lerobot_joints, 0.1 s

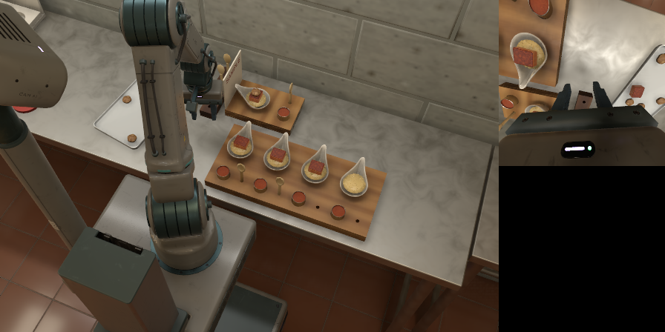R joints -30 24 -11 129 9 27 -8, 420 127 99, 1 -1 -100, -33 94 -1, 42. Torso joints 555. Base. Camera -364 -349 1279, 49 22 -85, 39 -92 -1
{"j1.pos": -29.5, "j2.pos": 24.4, "j3.pos": -11.1, "j4.pos": 129.1, "j5.pos": 8.9, "j6.pos": 27.0, "j7.pos": -8.1, "grip.pos": 38, "t1.pos": 555.2, "forward.pos": 0.0, "left.pos": 0.0, "turn_left.pos": 0.0}

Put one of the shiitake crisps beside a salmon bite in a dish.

{"j1.pos": -34.8, "j2.pos": 29.9, "j3.pos": -9.4, "j4.pos": 122.3, "j5.pos": 9.6, "j6.pos": 27.9, "j7.pos": -5.0, "grip.pos": 38, "t1.pos": 554.9, "forward.pos": -0.1, "left.pos": 0.0, "turn_left.pos": 0.0}
